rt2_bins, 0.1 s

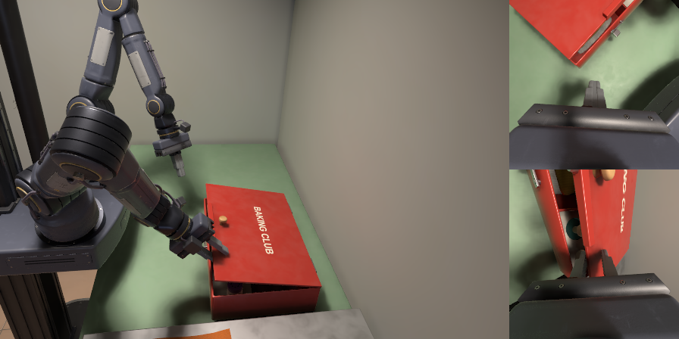R 429 -244 144, 71 1 -71, 71 0 71, 26. L 333 92 188, 25 -32 -91, -78 -62 0, 0. Base. Camera 356 -936 815, 18 84 -51, 98 -17 7

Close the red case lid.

0 128 128 128 128 129 127 187 128 128 128 128 128 128 255 128 128 128
